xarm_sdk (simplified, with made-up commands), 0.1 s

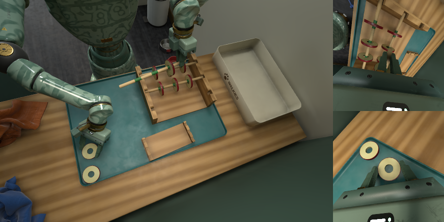R 698 -191 821, 50 -49 -71, -71 -71 -1, 61. L 501 252 988, 26 4 -97, 95 16 26, 10. Base. Camera 843 -2 1527, -28 22 -93, 34 93 12
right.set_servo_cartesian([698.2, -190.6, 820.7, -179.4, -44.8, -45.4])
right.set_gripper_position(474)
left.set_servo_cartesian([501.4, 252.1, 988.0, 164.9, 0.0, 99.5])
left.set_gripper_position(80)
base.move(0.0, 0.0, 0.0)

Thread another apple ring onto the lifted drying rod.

right.set_servo_cartesian([698.8, -190.5, 824.0, -179.3, -44.8, -45.5])
right.set_gripper_position(464)
left.set_servo_cartesian([501.4, 252.0, 988.1, 164.9, 0.1, 99.5])
left.set_gripper_position(4)
base.move(0.0, -0.1, 0.0)
